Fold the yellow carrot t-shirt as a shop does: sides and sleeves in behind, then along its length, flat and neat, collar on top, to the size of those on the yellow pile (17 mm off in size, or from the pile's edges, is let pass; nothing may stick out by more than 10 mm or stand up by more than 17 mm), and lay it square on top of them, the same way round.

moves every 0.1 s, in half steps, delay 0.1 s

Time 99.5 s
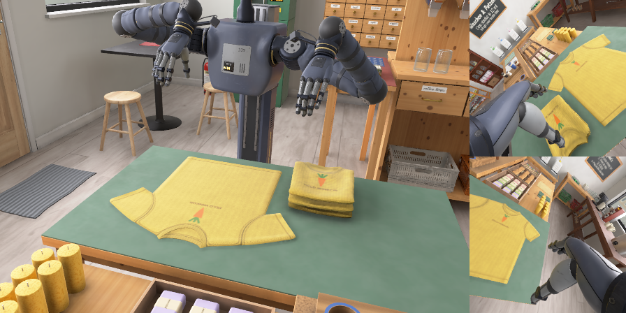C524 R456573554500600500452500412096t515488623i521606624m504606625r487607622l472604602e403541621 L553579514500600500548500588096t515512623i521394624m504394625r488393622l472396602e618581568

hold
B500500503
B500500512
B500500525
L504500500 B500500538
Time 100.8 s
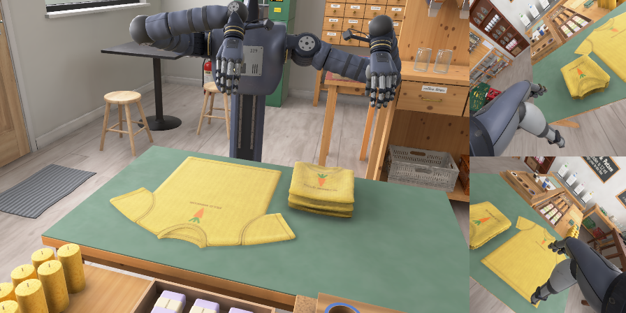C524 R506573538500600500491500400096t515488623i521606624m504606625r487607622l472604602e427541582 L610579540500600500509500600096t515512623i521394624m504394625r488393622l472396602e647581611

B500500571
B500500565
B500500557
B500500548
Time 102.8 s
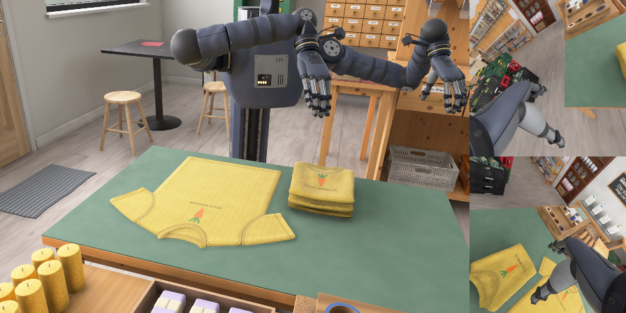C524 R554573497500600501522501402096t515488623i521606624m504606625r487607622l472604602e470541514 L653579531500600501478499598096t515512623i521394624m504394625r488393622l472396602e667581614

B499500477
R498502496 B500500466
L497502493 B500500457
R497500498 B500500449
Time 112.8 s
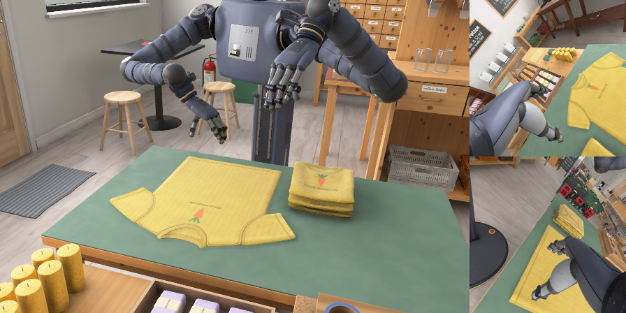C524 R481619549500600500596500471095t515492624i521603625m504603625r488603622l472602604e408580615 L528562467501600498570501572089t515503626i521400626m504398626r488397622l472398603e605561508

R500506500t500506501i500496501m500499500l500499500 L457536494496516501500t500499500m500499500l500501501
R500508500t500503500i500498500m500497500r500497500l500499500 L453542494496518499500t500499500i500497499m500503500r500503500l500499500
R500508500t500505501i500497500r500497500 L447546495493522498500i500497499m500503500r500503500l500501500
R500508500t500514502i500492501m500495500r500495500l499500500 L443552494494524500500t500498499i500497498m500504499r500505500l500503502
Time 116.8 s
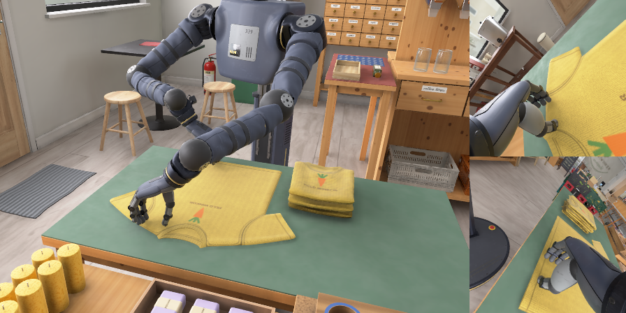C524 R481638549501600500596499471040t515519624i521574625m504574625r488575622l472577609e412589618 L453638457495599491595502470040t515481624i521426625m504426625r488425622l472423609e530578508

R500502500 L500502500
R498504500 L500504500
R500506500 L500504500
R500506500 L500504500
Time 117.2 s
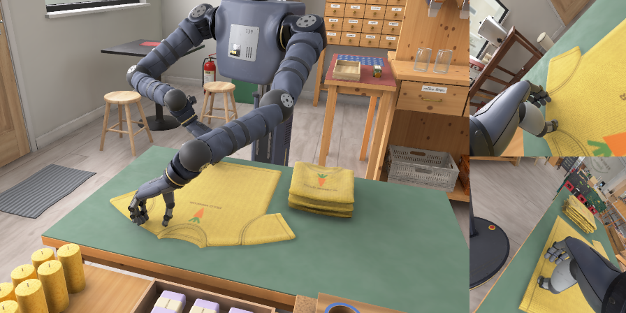C524 R481639549501600499596499471040t515519624i521574625m504574625r488575622l472577609e412589618 L453639457495599490595502470040t515481624i521426625m504426625r488425622l472423609e530578508

L500506500
R500504500
L500504500
L500504500
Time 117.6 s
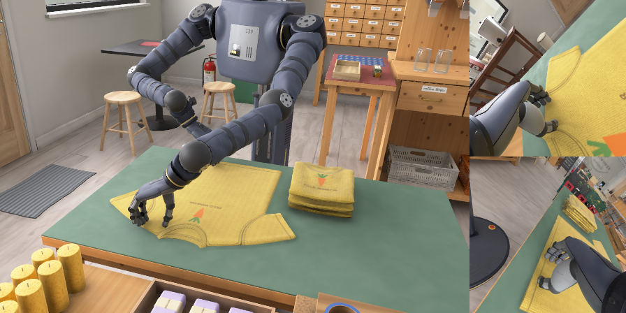C524 R481639549501600499596499471040t515519624i521574625m504574625r488575622l472577609e413589618 L453639457494599490595502470040t515481624i521426625m504426625r488425622l472423609e530578508

R500504500
hold
Rr500497500l500497500 Lr500503500l500503500
Rt501509499i500496500m500498500r500494500l500494500 Lt500492499i500504500m500502500r500506500l500506500
Rt502519496i500491499m500495499 Lt501483497i500508499m500504499
R500504500501500498500t503530491i500485497m500492498 Lt503471492i500514497m500508498l500504500
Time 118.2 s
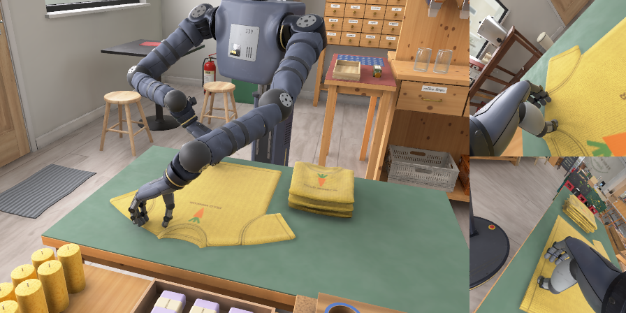C524 R481639549501600499596499471039t515519624i521574625m504574625r488573622l472575609e413589618 L453639457495599490595502470040t515481624i521426625m504426625r488427622l472424609e529578508

Rt503530489i500483495m500490497r500496500l500497500 L500502500502500501500t503469488i500517495m500510497r500503500l500504500
Rt501517494i500488497m500492499r500495500l500495500 Lt502481493m500508499r500505500l500505500
Rt500503500i500494499r500494500l500494500 Lt500496500i500506499m500505500r500506500l501506500
Rt499498502i499496500m500498501r500494500l500494500 Lt499501502i500504500m500502501r500505500l501505500
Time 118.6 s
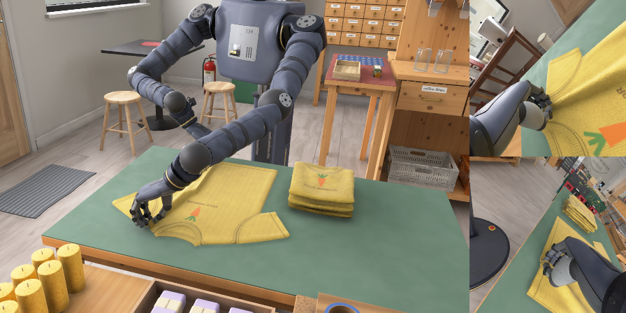C524 R481640549502600500596498471000t517548617i521561623m504564623r488567622l472570609e413589618 L453640457494599491595503470001t517453617i521439623m504436623r488432622l472431609e529578508

Rt499495503i500497500r500495500l500495500 Lt499504502r500505500l500505500
R498500500498500499500t499493503i500499500m500499501r500496500l500496500 L500500500499500502500t499506503i500503500m500501501r500504500l500504500
Rt499494503 Lt499506503i500501501r500503500
Rt499494503i500501501m500500501r499500500l501500500 Lt499505503r500502500l500502500
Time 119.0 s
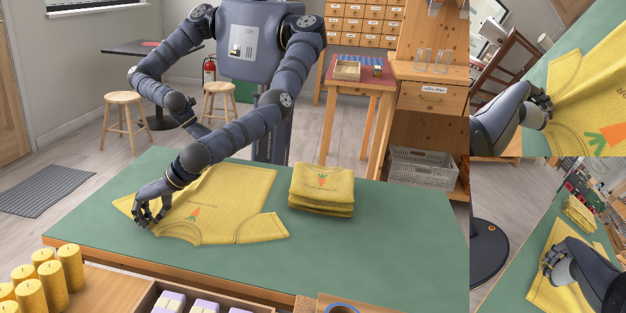C524 R481640549502600499596498471002t516543620i521559624m504561624r488560622l472562609e413589619 L453640457493599491595504470002t516457620i521441623m504438624r488440622l472438609e530578508

Rt499492503i500503501m500502501r500503500l500503500 Lt500504502i500499501r500502500l500502500
Rt499490503i500504502m500503501r500505500l500505500 Lt500503501m500501500r500503500l500503500
R500502500t499490502
Rt499490502 Lt500503501
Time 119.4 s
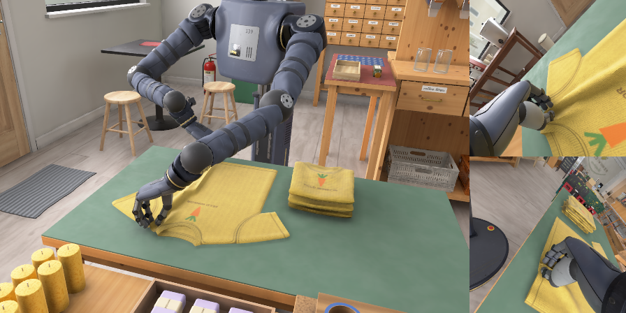C524 R481639549503600499596497470007t516539622i521561624m504561625r488561622l472563609e413589619 L453639457493599491595504470007t516462623i521441625m504439624r488442622l472440609e530579508

Rt500491502i500501500 Lm500500501
Rt500491502 Lt500503501
hold
Rt500493501 Lr500501500l500501500
hold
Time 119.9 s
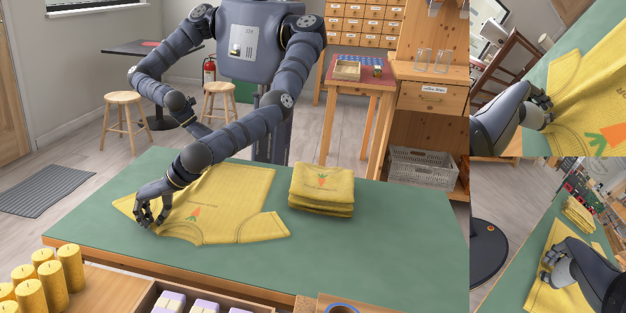C524 R482639549503600499596497471017t515531624i521563625m504563625r488564622l472566609e413589619 L453639457493599491595504470009t515464624i521441625m504439625r488444622l472442609e530579508

Rt500494501
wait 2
Rt500500501i500498500m500498500r500498500l500498500
Rt501507498i500495498m500498499r500494500l500494500 Li500499501r499499500l500498500
Rt502518494i500490497m500495498r500494500 Lt500503501i500498501r499496500l500495500
Rt503523492i499489496m500494498r500495500l500495500 Lm500499500r500494500l500494500
Rt502516495 Lt500503500i500498500r500494500l500495500
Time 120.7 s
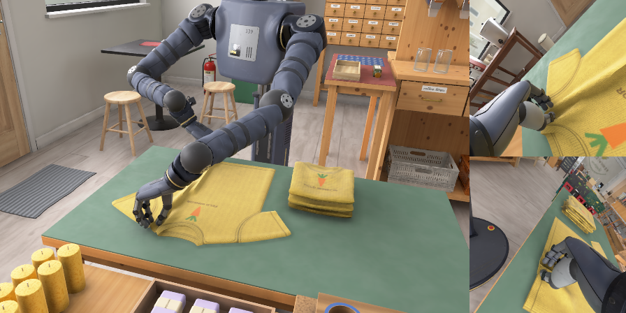C524 R481639549502600499596497471012t515533623i521560624m504561625r488560622l472562609e413589619 L453639457493599491595504470010t515464624i521441625m504439625r487444622l472442609e530579508

Rt501508498i500495499m500498500 Lt500503500i500498500
Rt501510496i500492498m500498500r500498500l501499500 Lt500502500i499500500m500502500r500501500l500501500
Rt501508497i500492498l501498500 Li500499500m500501500
Rt501505499i500494499r500497500l500497500 Lt501494499i500503499m500502499r500506500l500506500
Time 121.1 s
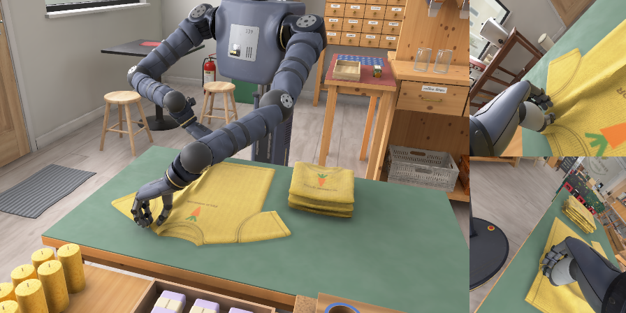C524 R481640549503600499596497471000t516544621i521557624m504557624r488557622l472558609e413590619 L453639457493599491595504470013t515466624i521439625m504439625r487438622l472436609e530579508

Rt500502500i500496499 Lt501488496i500506498m500503498
Rt500500501i500497500m500500501r500498500l500498500 Lt502485495i500508498m500503498l500503500
Rt500498501i500498500
Rr500499500l500499500 L500500500t502486494i500508497m500503499
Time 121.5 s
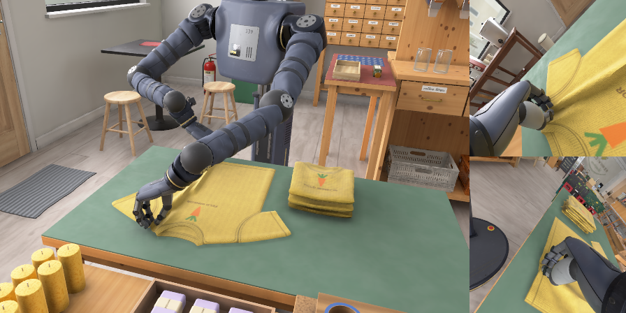C524 R481639549503600499596497471000t516543622i521556625m504556624r488553622l472555609e413590619 L453640457493599491595504470001t516458621i521443624m504442624r487444622l472442609e530579508

Rr500498500l500498500 Lt502481492i499511496m501505499r500501500l500501500
Rt500502500i500496499m500499500 Lt503476488i499514494m501507498
Rt500506498i499494498m500497499 Lt503474486i499516493m500507497r500501500l500502500
Rt501514494i499490496m500495498 Lt503474486i499517493m500508497r500502500
Rt503525488i499484493m500492497r500499500 Lt503473486
Rt504528485i499481492m500492497 Li498518493l500501500
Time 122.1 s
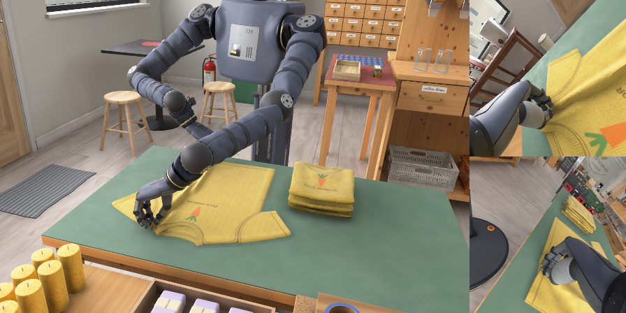C524 R481639549503600499596497471000t516542623i521556625m504555624r488551622l472553609e413589619 L453639457493599491595504470000t516457622i522443624m504444624r487445622l472444609e530579508

Rt504528485l500499500 Lm501508496r500501500l500502500
Ri497482492m501492496r500499500 Lt503473485i499520492r500501500
Rt504527485i497482492m501491496r500498500l500498500 Lr500502500
hold
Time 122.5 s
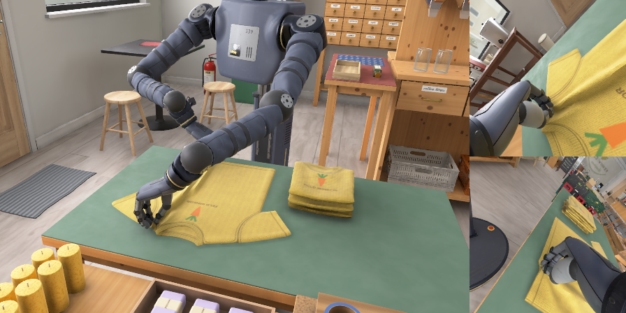C524 R481639549503600499596497471000t515545622i523554625m503554625r488551622l472552609e413589619 L453639457493599491595504470000t516456622i521442625m504445624r487447622l472446609e530579508

Ri493486493 Lt503474486m500509497l500501500
Rt504527485m501490495r500499499l500499500 Li493514494
Ri493485493 Lm500510496
Lt504474485i493515493m500511495r500501500l500501500
